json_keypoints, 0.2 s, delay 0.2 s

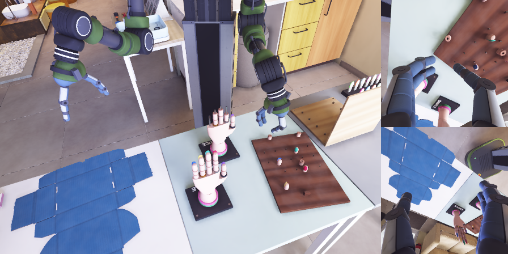R 564 -269 353, 0 0 -100, -94 35 0, 126, tips 0 -75 146, 12 74 147, -12 74 147. L 352 314 125, -7 -11 -99, 59 80 -13, 34, tips 0 26 146, 12 -25 147, -12 -25 147. Base. Camera 1031 237 792, -67 -24 -71, -24 97 -10
{"right": {"points": [564.9, -268.7, 472.8, 632.9, -294.5, 352.6, 495.9, -243.7, 353.1], "thumb": [0.0, -74.9, 145.6], "index": [11.5, 73.6, 146.7], "middle": [-11.5, 73.6, 146.7]}, "left": {"points": [361.1, 327.0, 244.2, 367.9, 335.8, 121.7, 336.2, 292.6, 128.7], "thumb": [0.0, 25.9, 145.7], "index": [11.5, -25.4, 147.0], "middle": [-11.5, -25.0, 146.5]}, "base": [0.0, 0.0, 0.000]}

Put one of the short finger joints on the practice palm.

{"right": {"points": [565.1, -268.9, 472.7, 633.0, -294.7, 352.5, 496.0, -243.9, 353.0]}, "left": {"points": [322.6, 349.4, 186.9, 329.0, 360.5, 64.5, 301.8, 313.6, 71.0], "index": [11.5, -26.0, 146.9], "middle": [-11.5, -25.4, 146.4]}, "base": [0.0, -0.1, 0.000]}
